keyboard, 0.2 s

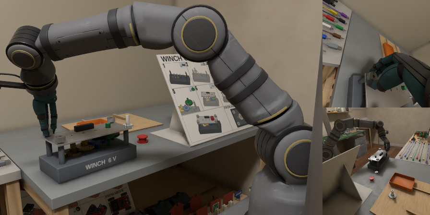R -266 189 654, 1 100 0, -9 0 100, 15, tips 12 25 104, 21 52 106, 5 52 105. Base. Camera 290, 0 20 98, 100 1 0

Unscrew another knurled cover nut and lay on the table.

> d1 s1 k1 q24 x15
